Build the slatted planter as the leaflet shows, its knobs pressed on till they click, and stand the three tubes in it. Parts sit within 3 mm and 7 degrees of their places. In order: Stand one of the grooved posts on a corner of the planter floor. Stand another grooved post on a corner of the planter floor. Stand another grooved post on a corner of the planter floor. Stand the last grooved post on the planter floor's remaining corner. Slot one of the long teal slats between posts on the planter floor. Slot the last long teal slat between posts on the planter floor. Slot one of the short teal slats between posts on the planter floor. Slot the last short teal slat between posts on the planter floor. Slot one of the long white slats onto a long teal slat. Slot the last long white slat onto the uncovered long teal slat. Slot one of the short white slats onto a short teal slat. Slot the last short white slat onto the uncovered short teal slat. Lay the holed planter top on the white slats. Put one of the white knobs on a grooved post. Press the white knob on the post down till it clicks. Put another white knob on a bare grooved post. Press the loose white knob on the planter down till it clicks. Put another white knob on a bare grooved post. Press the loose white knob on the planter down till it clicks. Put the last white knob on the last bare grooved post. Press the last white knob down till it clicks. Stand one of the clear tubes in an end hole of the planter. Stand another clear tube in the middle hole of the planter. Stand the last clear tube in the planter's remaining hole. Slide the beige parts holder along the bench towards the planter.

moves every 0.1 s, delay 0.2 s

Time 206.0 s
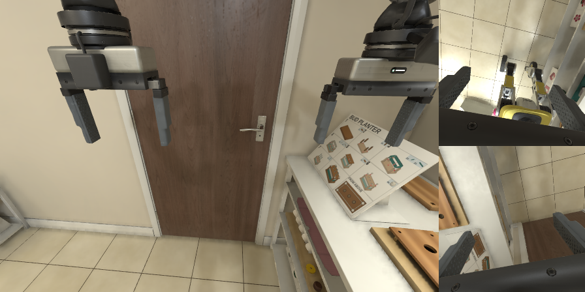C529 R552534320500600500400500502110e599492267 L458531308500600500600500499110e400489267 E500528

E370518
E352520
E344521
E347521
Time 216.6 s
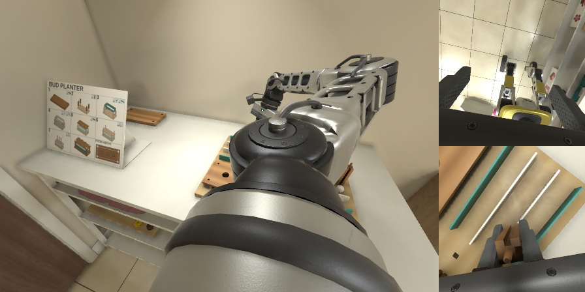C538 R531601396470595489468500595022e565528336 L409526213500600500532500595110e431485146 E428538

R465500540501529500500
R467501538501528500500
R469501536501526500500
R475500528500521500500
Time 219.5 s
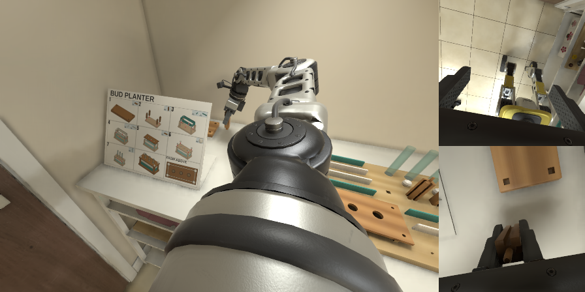C538 R508601422469595510532500595022e547532348 L409527213500600500532500595110e434485145 E428538

B535500500
B526500500
B516500500
hold
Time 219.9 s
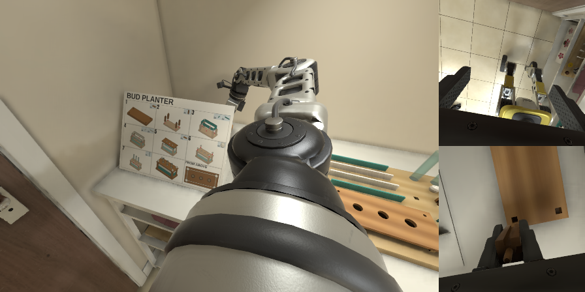C538 R508601422469595510532500595022e545532349 L409527213500600500532500595110e431485146 E428538

hold
hold
hold
hold
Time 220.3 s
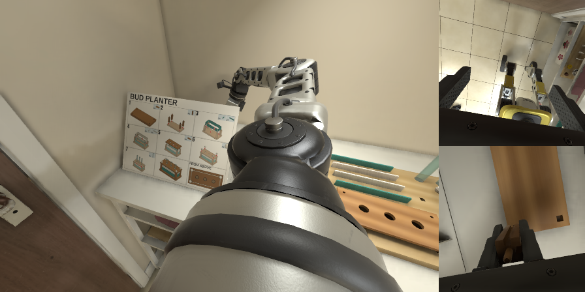C538 R508601422469595511532500595022e544532349 L409526213500600500532500595110e431485146 E428538

hold
hold
hold
R500502500
R500505500
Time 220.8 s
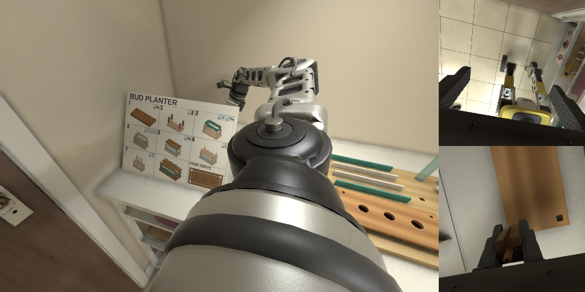C538 R508601422469595510532500595022e545532349 L409526213500600500532500595110e431485146 E428538

R501506500
R501506500
R501506500
R500506500
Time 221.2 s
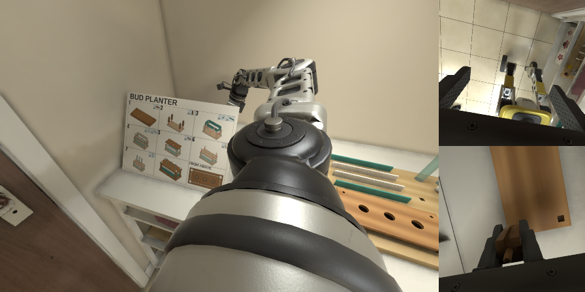C538 R508604422469595510532500595022e544533350 L409526213500600500532500595110e431485146 E428538

R500506500
R500506500
R500505500
R501506500
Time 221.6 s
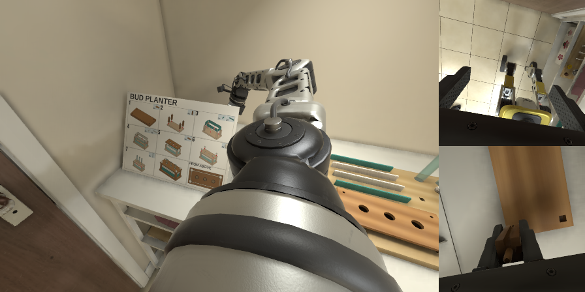C538 R508606422469595511532500595022e543533350 L409526213500600500532500595110e431485146 E428538

R501506500
R500506500
R500505500
R500505500
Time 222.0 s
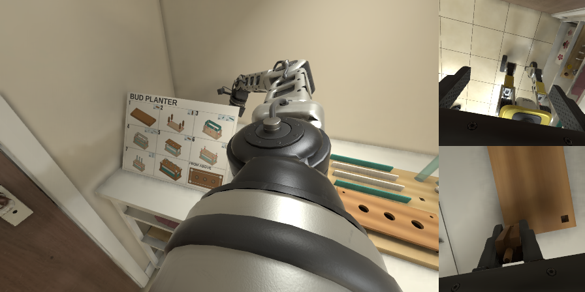C538 R508608422469595510532500595022e542533350 L409526213500600500532500595110e431485146 E428538

R500506500
R500506500
R500506500
R500506500
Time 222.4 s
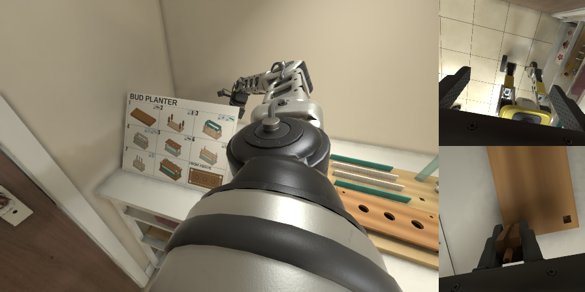C538 R508611422469595510532500595022e541534351 L409526213500600500532500595110e431485146 E428538

R500504500
hold
hold
hold
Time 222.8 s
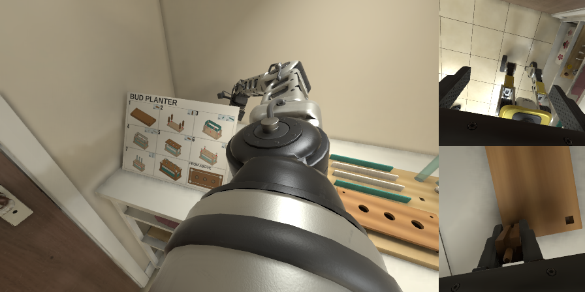C538 R508613422469595510532500595022e540534351 L409526213500600500532500595110e431485146 E428538

B496500500
B486500500
B472500500
B459500499
B449500499
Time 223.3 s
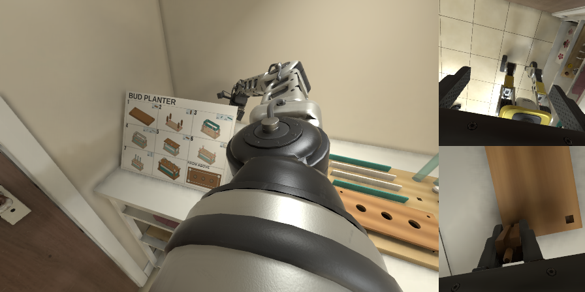C539 R508613422469594511532500595022e541534351 L409527213500600500532500595110e432485145 E428538

B441500500
B437500500
B437500499
B440500499
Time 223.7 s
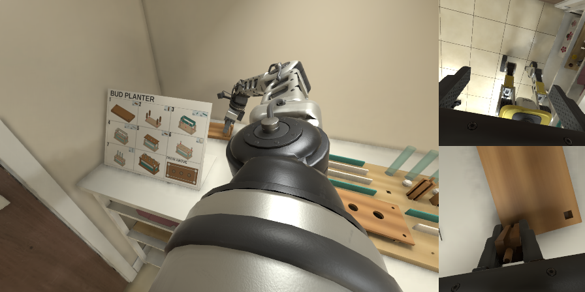C538 R508613422469595510532500595022e540534351 L409527213500600500532500595110e431485146 E428538

B445500500
B454500500
B466500500
B479500500
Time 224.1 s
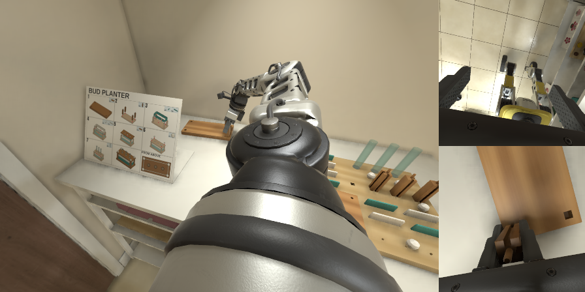C538 R508613422469594510532500595022e540534351 L409526213500600500532500595110e430485146 E428538

hold
hold
hold
hold
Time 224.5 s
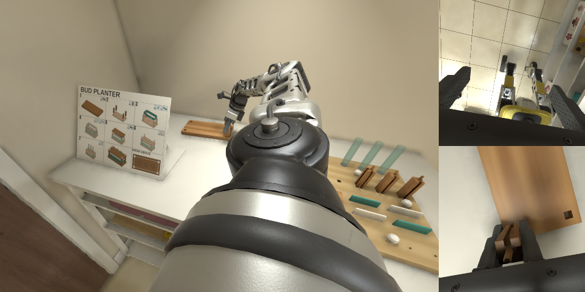C538 R509613422470595510532500595022e540534351 L409527213500600500532500595110e431485146 E428538

R499500501500500500500
hold
hold
hold
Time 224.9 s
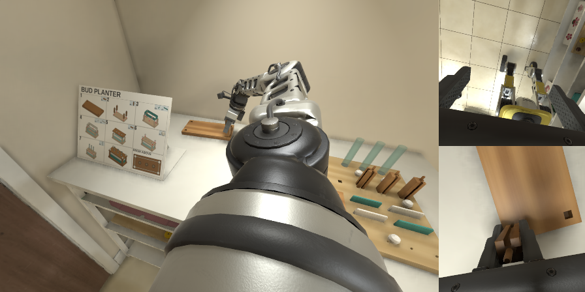C538 R509613422470595510532500595022e540534351 L409526213500600500532500595110e431485146 E428538

R500500500500499500500
R500500500500495500500
R502501498500492500500
R510501493
R518501487500501500500
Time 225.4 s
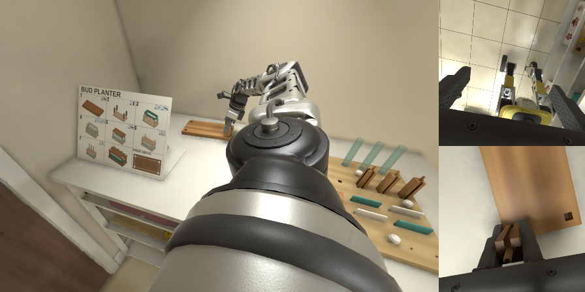C538 R509613422469595508526500597022e539535352 L409527213500600500532500595110e431485146 E428538

R525500483500504499500
R526499482500505499500
R526500482499505499500
R525500482499505499500
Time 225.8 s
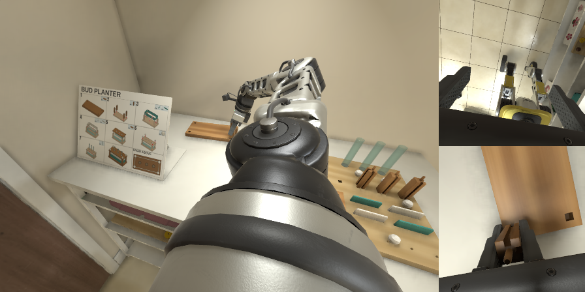C538 R516613416469595510529499596022e549531347 L409526213500600500532500595110e431485146 E428538

R524500481499504499500
R523500479499504499500
R519500477
R514500475
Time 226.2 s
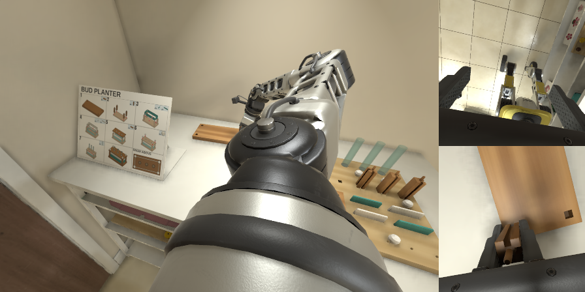C538 R526613408470595511534500594022e558526341 L409527213500600500532500595110e431485146 E428538

R508500472e518490483
R502500471
R498499471500498500500
R497499472499497500500
